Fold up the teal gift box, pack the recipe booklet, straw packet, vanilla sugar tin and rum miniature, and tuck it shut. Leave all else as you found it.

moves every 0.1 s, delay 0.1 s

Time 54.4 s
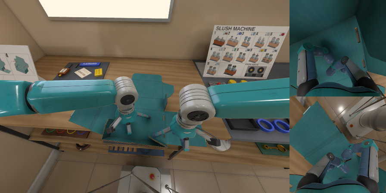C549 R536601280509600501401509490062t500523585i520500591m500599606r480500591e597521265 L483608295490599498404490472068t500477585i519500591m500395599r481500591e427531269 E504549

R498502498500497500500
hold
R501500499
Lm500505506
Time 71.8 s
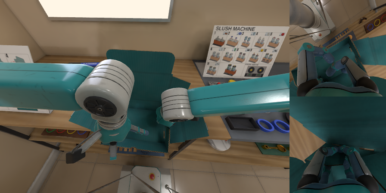C549 R525599299505593536418525448001t500493622i507500623m500508623r493500622e588520268 L479581266480598498403480487064t500477585i519500591m500400605r481500591e418525274 E504549

L497517470e503506494
L499531486499500502500m500502501
Ri478499484m500476483r519499488 L501539501499498503500
L503519513
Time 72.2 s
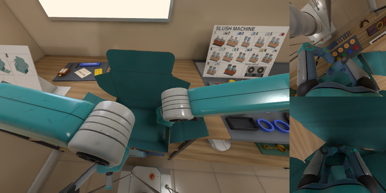C549 R525599299505593536418525448001t500493622i507500623m500508623r493500622e588520268 L479593259477597497403477488059t500477585i519500591m500405608r481500591e421528271 E504549

L503494519m500497498
R501505500501501498500 L502484522m500496497
R501505500505502498500 L502486522m500496497
R501505500507502498500 L502491520m500497497
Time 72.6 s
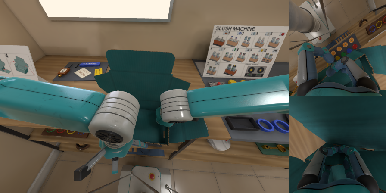C549 R525599299507591540418528450001t500493622i507500623m500508623r493500622e588521268 L480590267477597497403477488062t500477585i519500591m500401606r481500591e421525274 E504549

R501505499507501497500 L502494516m500499499
R501505499508501497500 L501497509
R501505500508502497500 Lm500499498
R501505500508502497500
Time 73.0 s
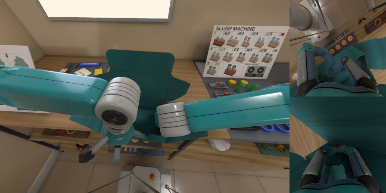C549 R525599299510585552418536457001t500493622i507500622m500507623r493500622e585524266 L480589272477597497403477488062t500476585i519500591m500402607r481500591e422524276 E504549

R501505500507502497500 Lm500497497
R502505500504501498500
R503505500
L501499500m500499498
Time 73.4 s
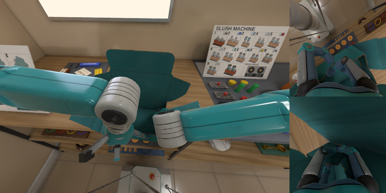C549 R524599299513582557417540460001t500493622i507500622m500508623r493500622e584525265 L480589272477597497403477488062t500477585i519500591m500401606r481500591e422524276 E504549

Lm500499499
Lm500501501
Lm500503502
Lm500501501
Lm500501501
L494499491500500498500m500502501
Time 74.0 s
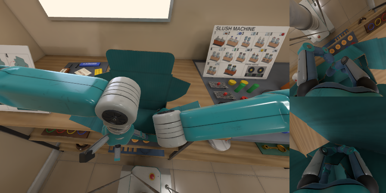C549 R524599299513582556417540460001t500493622i507500622m500508623r493500622e584525265 L481589272477597497403477488060t500476585i519500591m500403608r481500591e422524276 E504549

L482499476501500495500m500501501
L472494473501499493500m500500499
Rt500516489i478499484m500476482r519499488 L466485485501497494500m500498498
L464478497501496496500m500498498
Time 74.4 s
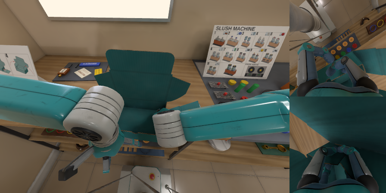C549 R524599299513582556418540460001t500493622i507500622m500508623r493500622e584525265 L472587264485599498402485486059t500477585i519500591m500404608r481500591e407523272 E504549

L463476502500496496500
L462477504500497497500
L461478506500497497500
L462478510500497498500m500499499
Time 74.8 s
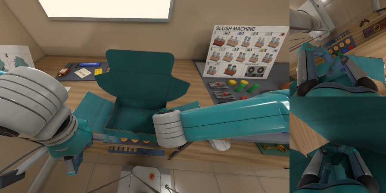C549 R524599299513582556418540460001t500493622i507500622m500508623r493500622e584525265 L456577265491600498402490481061t500477585i519500591m500403607r481500591e387512268 E504549

L462478512500498498500
Ri478499484r519499489 L463478514501499498500
L462479514501498499500
L471483511e478465490
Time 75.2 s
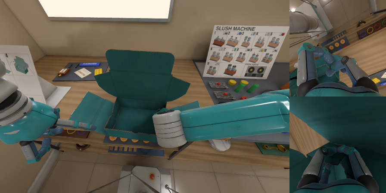C549 R524599299513582556418540460001t500493622i507500622m500508623r493500622e584525265 L439568270494600499403494478061t500477585i519500591m500403607r481500591e371495261 E504549

L487491505e490481497
L498498502500500500500e498497499
hold
L500499500
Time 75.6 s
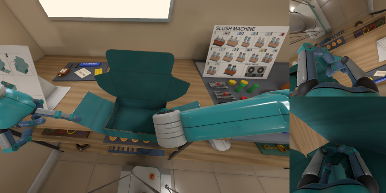C549 R524599299513582556417540460001t500493622i507500622m500508623r493500623e584525265 L433565272494600499403494477061t500476585i519500591m500403607r481500591e369490260 E504549

Ri478499484r519499488 Lt500502505i501500503m500500501r499500503
Lt500516523i508500518m500506505r492500518
Lt500549541i528500532m500516512r472500532
Lt500575535i542500528m500522514r458500528
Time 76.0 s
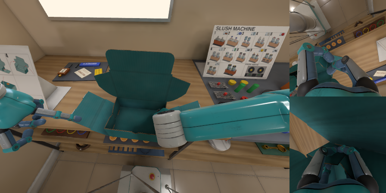C549 R524599299513582556418540460001t500493622i507500622m500508623r493500622e584525265 L433565272494600499403494477066t500485600i523500602m500405610r477500602e369490260 E504549

Lt500576515i545500514m500519511r456500514
Lt500548499i529500502r471500502
Lt500526494i514500498
Li505500499r495500499
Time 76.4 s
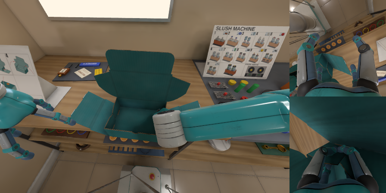C549 R524599299513582556418540460001t500493622i507500622m500508623r493500622e584525265 L433565272494600499403494477126t500565625i570500624m500426622r430500624e369490260 E504549

hold
hold
hold
L497501506502507499500t500489500i491500500m500510500r509500500
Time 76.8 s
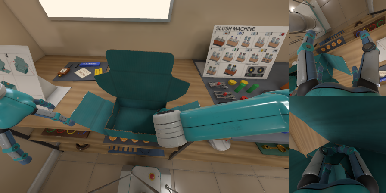C549 R524599299513582556418540460001t500493622i507500622m500508623r493500622e584525265 L433565272494600499403494477126t500573623i573500623m500427623r427500623e369490260 E504549

L493502513504514498500t500487500i488500500m500513500r512500500
L492503516505517497500t500488500i489500500m500512500r511500500
L492503515505517497500t500492500i489500500m500511500r510500500
L492502515505517498500t500494500i490500500m500505500r510500500
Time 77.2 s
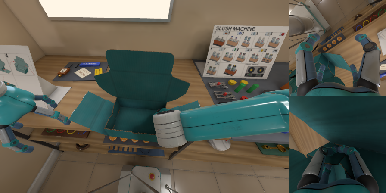C549 R524599299513582556418540460001t500493622i507500622m500508623r493500622e584525265 L431566278498600506400498497106t500559623i561500623m500440623r440500623e366486258 E504549

Ri478499484r519499488 L493502517505517498500i496500500m500505500r504500500
Ri478499484r519499488 L494502517505517498500t500496500i496500500m500504500r504500500
Ri478499484r519499488 L493502517506517498500t500503500i495500500m500507500r505500500
Ri478499484r519499488 L493502517505517497500t500492501i479500499m500521499r521500499
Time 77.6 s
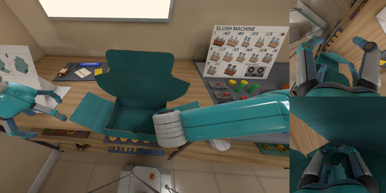C549 R524599299513582556418540460001t500493622i507500622m500508623r493500622e584525265 L428568285504599513403501522094t500554623i554500624m500446623r447500624e364482257 E504549

Ri478499484r519499488 L493502517505517497500t500498500i499500500m500501500r501500500
Ri478499484r519499488 L495502517505517498500t500488499i488500499m500511499r512500499
Ri478499484r519499488 L495502517505517498500t500501499i509500499m500491500r491500499
Ri478499484r519499488 L495502518505517498500t500503500i507500500r492500500
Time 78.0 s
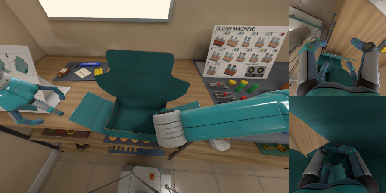C549 R524599299513582556418540460001t500493622i507500622m500508623r493500622e584525265 L425569293512598518412502547076t500547623i542500623m500457623r458500623e363479256 E504549

Ri478499484r519499488 L495502518506517498500
Ri478499484r519499488 L496502518505517497500
Ri478499484m500475482r519499488 L496502517505517497500
Ri478499484r519499488 L496501518505517498500
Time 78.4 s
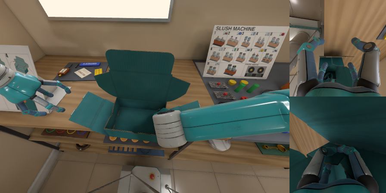C549 R524599299513582556418540460001t500493622i507500622m500508623r493500622e584525265 L423570301521595521427501568089t500552623i551500624m500449623r448500624e364477257 E504549

Ri478499484r519499488 L496504517505515498500
Ri478499484r519499488 L499517511503510498500
Ri478499484r519499488 L500531503501504498500
Ri478499484r519499488 L500536500500501498500
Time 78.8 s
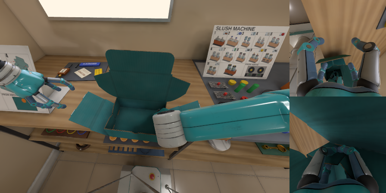C549 R524599299513582556418540460001t500493622i507500622m500507623r493500622e584525265 L423576306528593522441499580090t500552623i551500624m500449623r448500624e366481259 E504549

Ri478499484r519499488 L502533500500500498500
Ri478499484r519499488 L515512498500500498500
Ri478499484r519499488 L529490496500500498500
Ri478499484r519499488 L536479496500501498500
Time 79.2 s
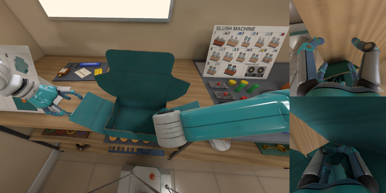C549 R524599299513582556418540460001t500493622i507500622m500508623r493500622e584525265 L427585306531592522441501581090t500552623i551500624m500449623r448500624e368488261 E504549

Ri478499484r519499488 L537479496500501498500
Ri478499484r519499488 L538482495r500500499
Ri478499484r519499488 L540486495
Ri478499484r519499488 L538489496500499501500
